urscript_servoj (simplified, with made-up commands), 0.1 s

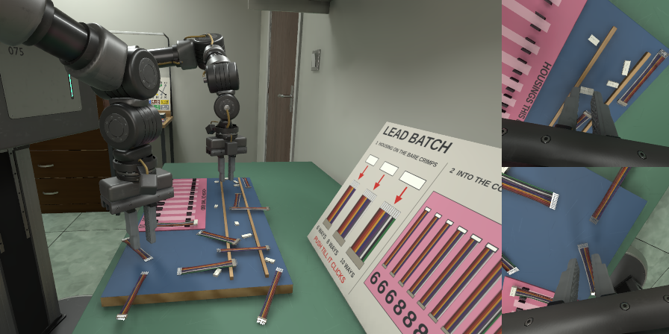R joints 105 26 -119 113 -64 3 29, 476 -198 58, 0 1 -100, -57 -82 -1, 19. L joints 102 21 -116 97 -68 8 112, 534 180 61, -1 0 -100, 80 60 0, 18. Torso joints 643. Camera 750 -638 339, -16 95 -28, 98 18 2
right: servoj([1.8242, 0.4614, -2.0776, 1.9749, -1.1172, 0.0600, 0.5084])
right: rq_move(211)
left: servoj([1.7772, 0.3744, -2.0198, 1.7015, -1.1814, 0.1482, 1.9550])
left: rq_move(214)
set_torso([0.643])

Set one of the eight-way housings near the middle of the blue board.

right: servoj([1.8234, 0.4590, -2.0786, 1.9728, -1.1182, 0.0615, 0.5059])
left: servoj([1.7952, 0.2443, -2.0584, 1.6315, -1.1241, 0.1919, 1.5352])
left: rq_move(255)
